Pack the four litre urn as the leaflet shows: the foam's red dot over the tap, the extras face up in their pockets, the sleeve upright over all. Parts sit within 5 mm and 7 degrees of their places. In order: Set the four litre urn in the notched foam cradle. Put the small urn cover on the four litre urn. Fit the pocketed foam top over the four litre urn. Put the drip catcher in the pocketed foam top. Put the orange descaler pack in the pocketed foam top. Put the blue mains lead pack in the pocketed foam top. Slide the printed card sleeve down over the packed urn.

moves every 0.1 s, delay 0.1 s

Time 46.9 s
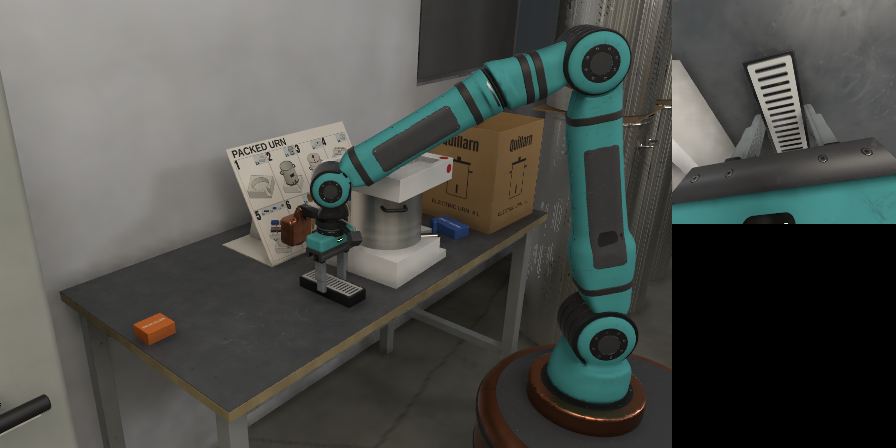C522 R500656542500600500433500426054

R501484500
R501470500
R501458500
R501444500
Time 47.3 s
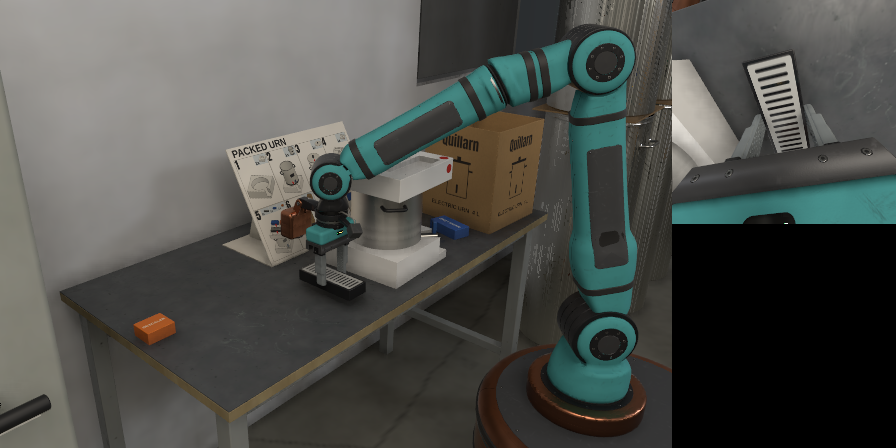C522 R500650542500600500433500426054

R501433500
R501426500
R501423500
R501423500
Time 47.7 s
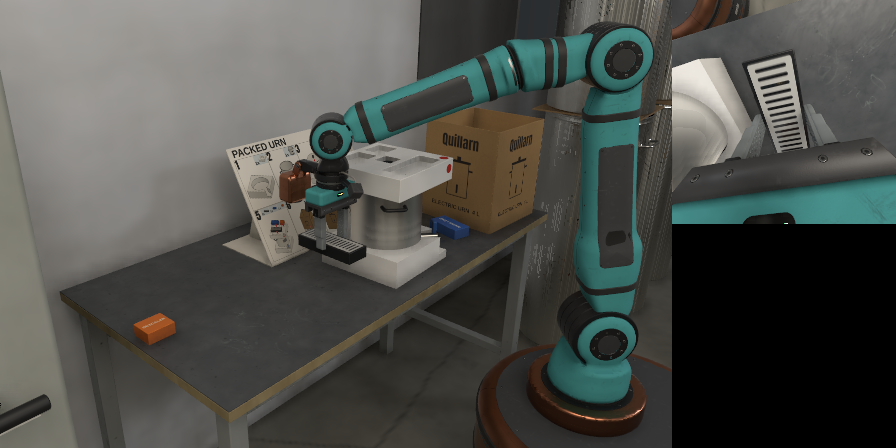C522 R500631542500600500433500426054

R502423501500502500500
R504424502500509500500
R508428505500519500500
R516436511500530500500
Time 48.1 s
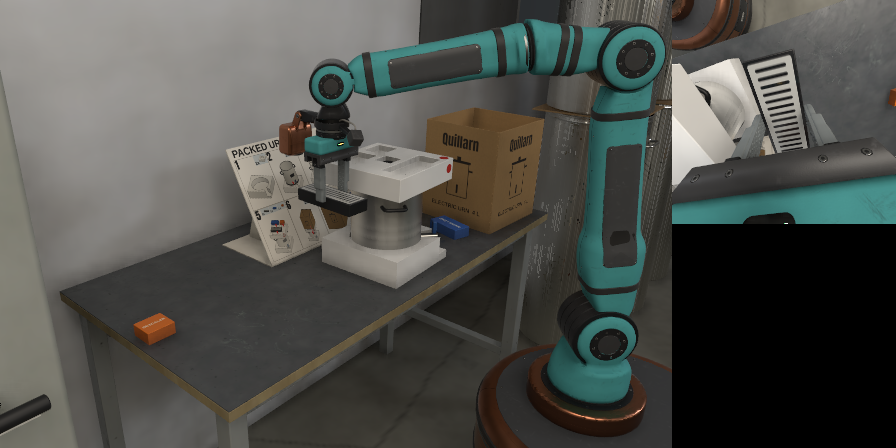C522 R500601542500600500429500430054

R525448517500538500500
R535465525500542500500
R543480529500543499500
R547492533500544499500
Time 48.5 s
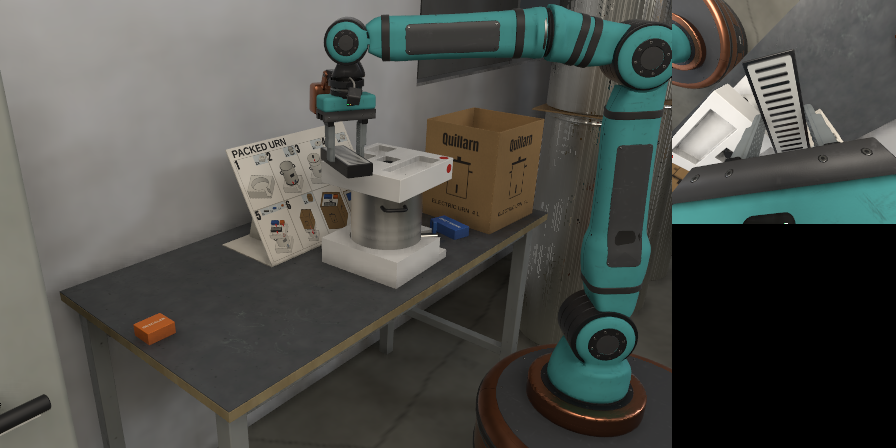C522 R509585549499600500405499468054

R549497534500544499500
R550499535501544500500
R550499535501543500500
R549500534501541500500
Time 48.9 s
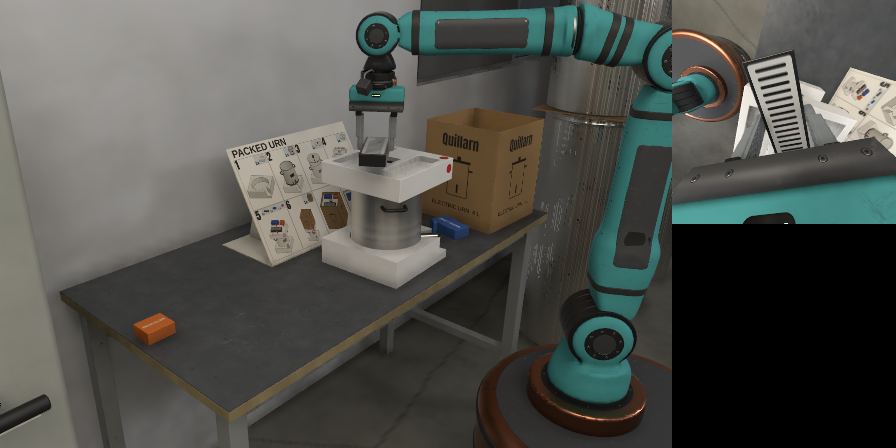C522 R526583561499600500402500521054

R547502533500538499500
R542507529500529499500
R534512524500519499500
R523514515501509499500
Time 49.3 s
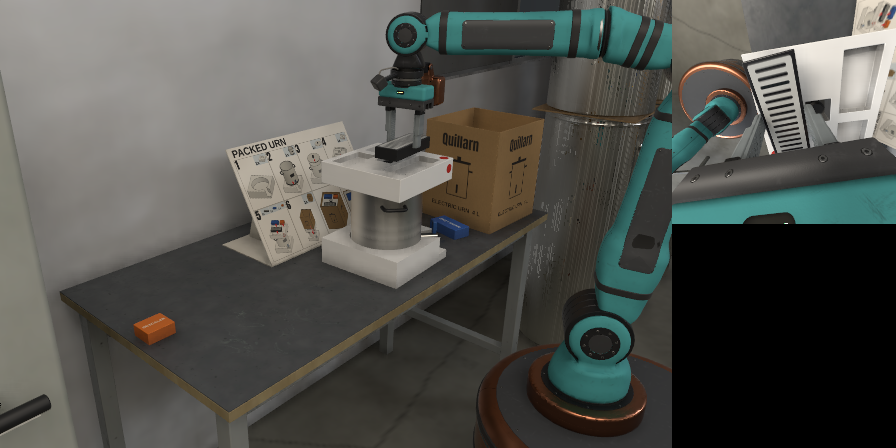C522 R541585572499600499420500560054

R512514508
R505509502
hold
hold
